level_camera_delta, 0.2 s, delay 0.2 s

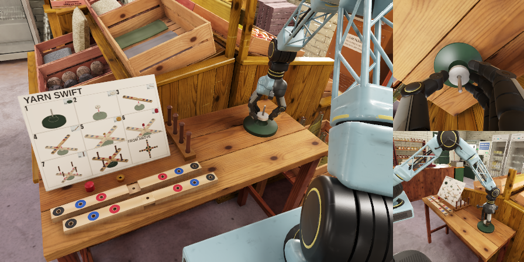R 322 631 947, -3 100 2, -95 -3 31, 46, tips 0 -34 175, 30 29 178, 0 35 178, -30 28 177. Base. Camera 705, 4 62 79, 100 -6 0

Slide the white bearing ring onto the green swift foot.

R500500500500500500510t500494500i500505500m500505500r500505500 B500500500
